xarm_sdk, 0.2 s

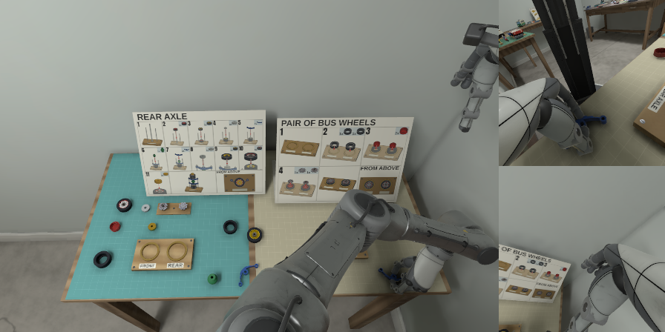R 605 45 554, 0 0 -100, 100 0 0, 104, tips 9 -10 133, 25 112 135, 7 113 135, -11 113 131. L 488 -51 7, 2 33 -94, 100 4 3, 5, tips 17 -36 122, 18 -67 124, 7 -47 72, -11 -44 64. Base. Camera 80 224 908, 55 25 -80, 40 -92 -1
right.set_servo_cartesian([605.2, 44.7, 553.5, -179.9, 0.0, 90.0])
right.set_gripper_position(850)
right.move_thumb(8.8, -10.0, 133.1)
right.move_index(24.9, 112.2, 134.9)
right.move_middle(6.5, 112.7, 135.3)
right.move_ring(-11.4, 113.1, 131.3)
left.set_servo_cartesian([488.0, -51.5, 7.0, 178.1, -19.1, 92.7])
left.set_gripper_position(39)
left.move_thumb(17.3, -35.9, 122.1)
left.move_index(18.3, -66.6, 123.7)
left.move_middle(7.0, -47.1, 72.0)
left.move_ring(-10.7, -44.2, 63.6)
base.move(0.0, 0.0, 0.0)

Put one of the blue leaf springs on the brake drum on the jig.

right.set_servo_cartesian([605.3, 44.9, 553.5, -179.8, 0.1, 90.0])
left.set_servo_cartesian([488.1, -50.2, 33.3, 178.1, -19.1, 92.7])
left.set_gripper_position(0)
left.move_thumb(17.3, -40.9, 120.6)
left.move_index(19.2, -61.7, 121.2)
left.move_middle(7.0, -47.0, 70.3)
left.move_ring(-10.7, -44.8, 62.0)
base.move(-0.1, 0.0, 0.0)
